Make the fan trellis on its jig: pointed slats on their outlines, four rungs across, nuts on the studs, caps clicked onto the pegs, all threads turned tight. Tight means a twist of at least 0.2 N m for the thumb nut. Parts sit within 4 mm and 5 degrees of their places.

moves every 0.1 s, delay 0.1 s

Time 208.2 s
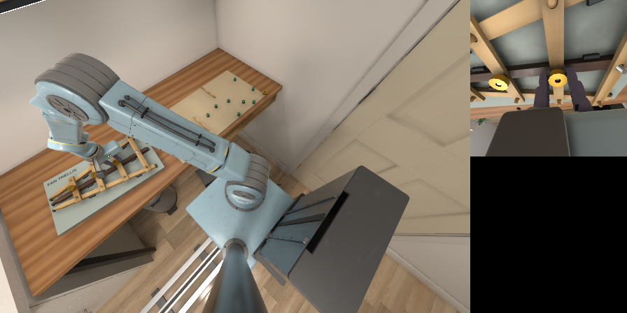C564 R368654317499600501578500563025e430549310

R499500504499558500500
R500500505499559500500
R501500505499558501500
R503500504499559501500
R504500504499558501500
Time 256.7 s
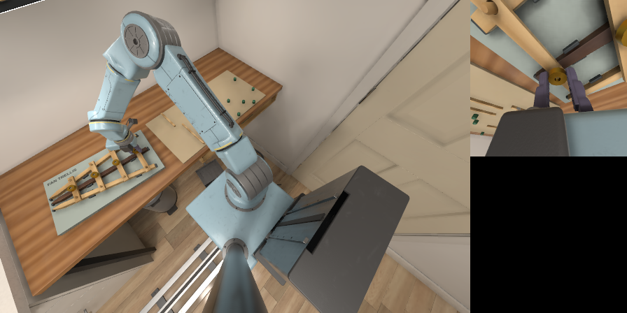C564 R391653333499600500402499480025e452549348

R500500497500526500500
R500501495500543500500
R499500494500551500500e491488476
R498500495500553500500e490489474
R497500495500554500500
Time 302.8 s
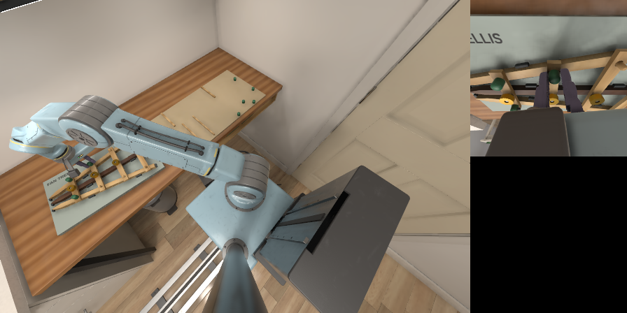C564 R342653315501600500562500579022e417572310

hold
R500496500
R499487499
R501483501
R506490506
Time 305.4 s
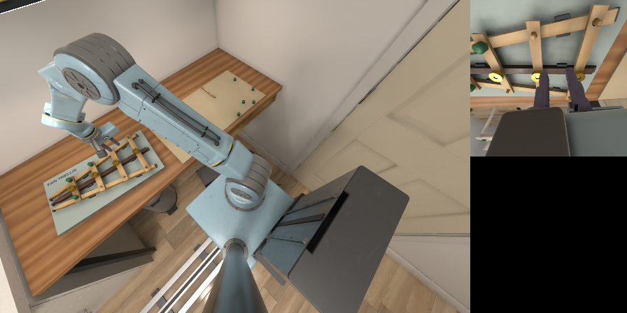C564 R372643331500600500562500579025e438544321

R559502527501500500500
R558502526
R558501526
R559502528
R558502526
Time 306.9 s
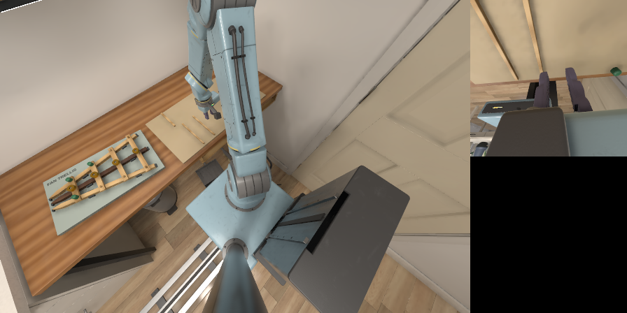C564 R469645376499600500561500579025e496524343

R557501526
R549504522
R541508519
R528512513
R514515507
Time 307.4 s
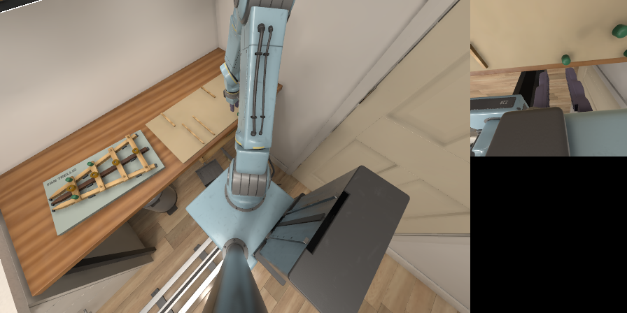C564 R498647389499600500561500579025e513527348

R505511503
hold
R500500500
hold
hold
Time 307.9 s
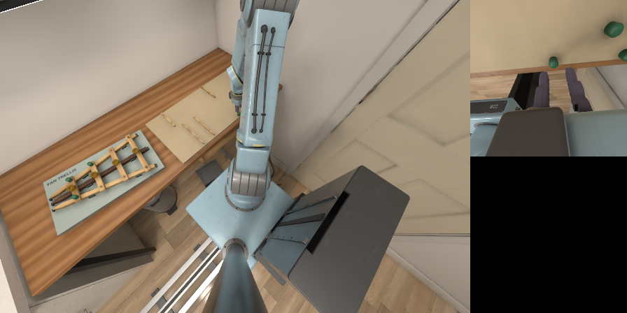C564 R502652391499600501561500579025e515530352

hold
hold
R499509499500499500500
R499518499500498499500
R499521500
R500518501
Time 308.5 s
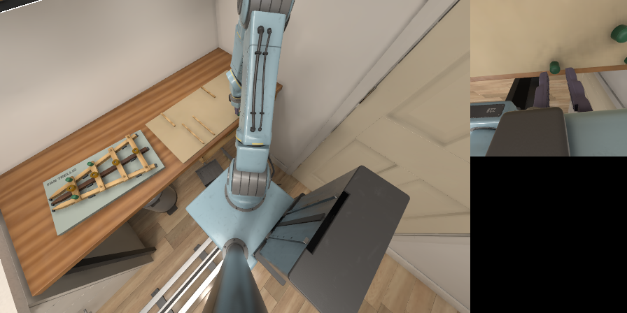C564 R501657391500600500560499580025e514532355

R501511501
R501503501
R501500500
R501500500500500500475
hold
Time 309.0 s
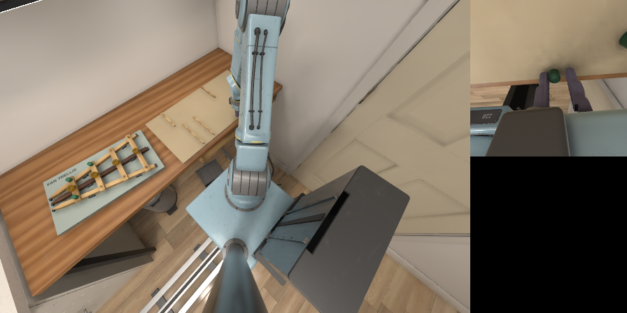C564 R502661391500600501560499580025e512535359

hold
hold
hold
hold
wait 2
R500495500
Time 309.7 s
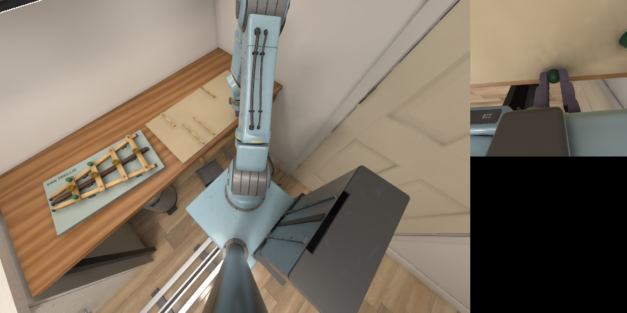C564 R502661391500600501560499580015e513535359

R499489500
R499478500
R497469498
R484465489
R469469478
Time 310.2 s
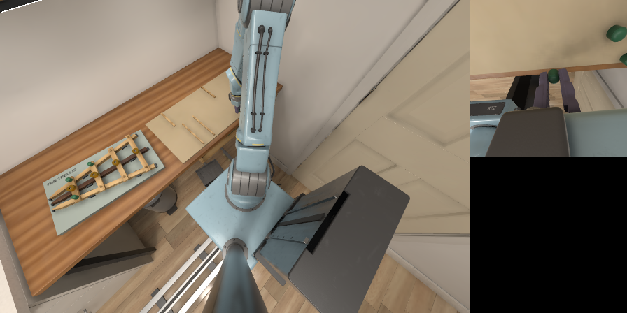C564 R501652391500600501560499580015e514530352

R457482470
R452495466
R450502465
R450502465
R449502464
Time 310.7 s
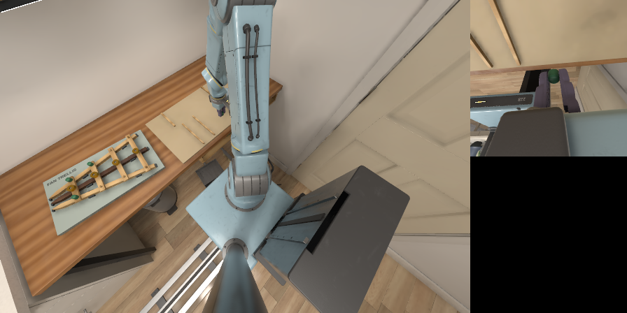C564 R479643375501600501559499580015e500522339

R450501465
R449501464
R450501464
R449502465
R450502465
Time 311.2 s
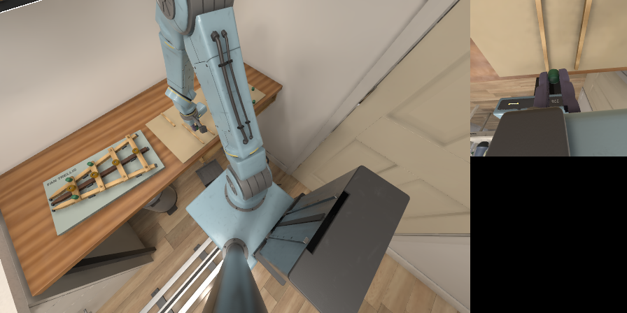C564 R451644355501600501560499580015e482521331

R449502464e472505489
R450501464e472507488
R450501465e470508485
R449502464e469510484
R449501465e470511483
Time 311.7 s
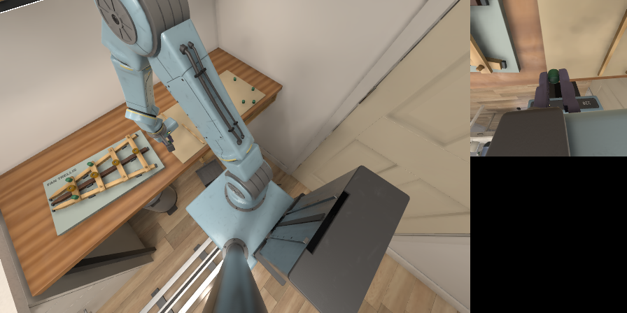C564 R423645335501600501560499580015e465525323

R451501465e470512483
R450501464e470514483
R449502464e470516482
R450502465
R450501465
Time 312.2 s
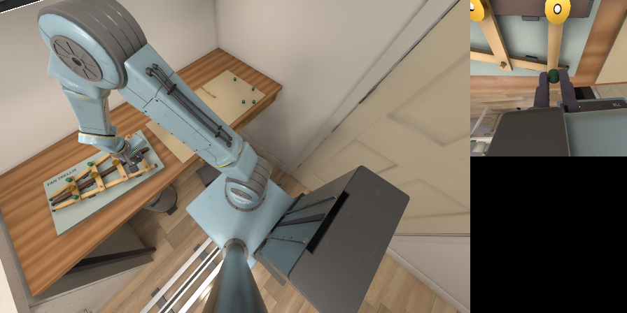C564 R395646315501600501560499580015e448532313

R450501465
R452501466
R459501470
R467501476
R476501483
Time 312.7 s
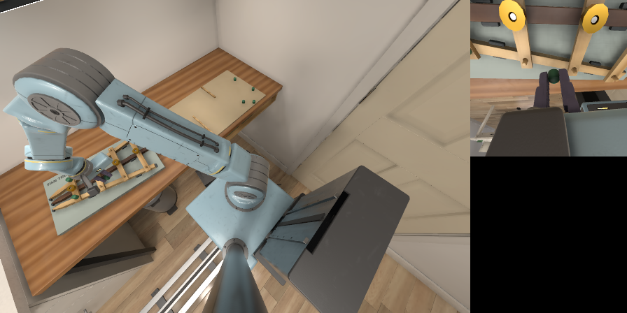C564 R369646297501600501560499580015e433544303

R483501489
R491500495
hold
hold
hold
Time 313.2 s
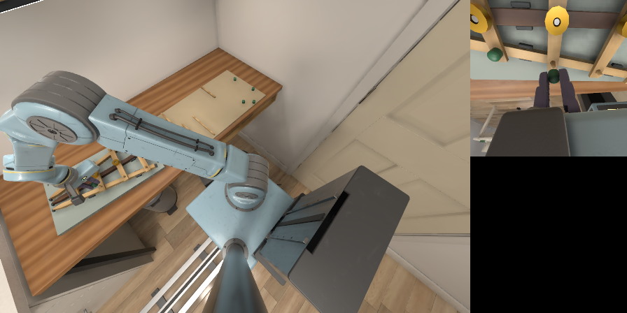C564 R361647291501600500560499580015e428549299

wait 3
R500501500
R500504500
R501506500
R501506500500500501500
R500505500
R500505500
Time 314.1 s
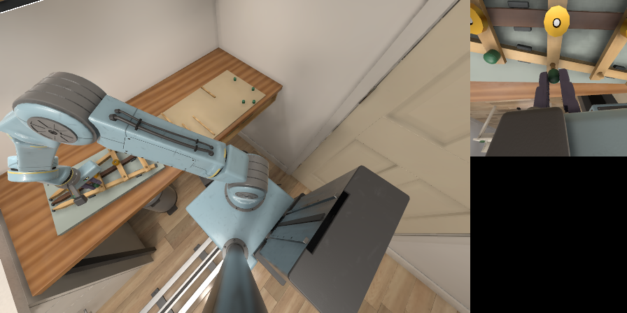C564 R362649291500600500560500580015e428550299

R500506500
R500506500
R500505500
R500505499
R500506499
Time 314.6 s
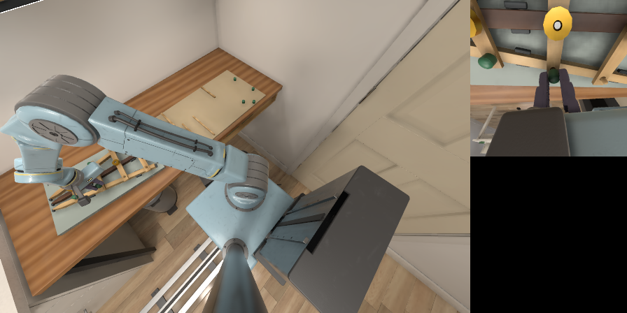C564 R362652291500600500560500580015e427551299

R500505500
hold
hold
R500501500499500500510
hold
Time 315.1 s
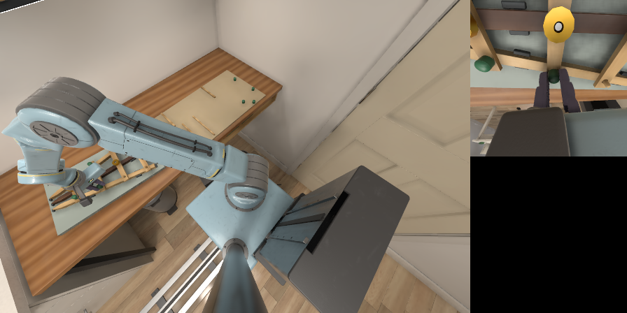C564 R362653291500600501560500580015e426552299

hold
hold
R500497500
R499488499
R500483500
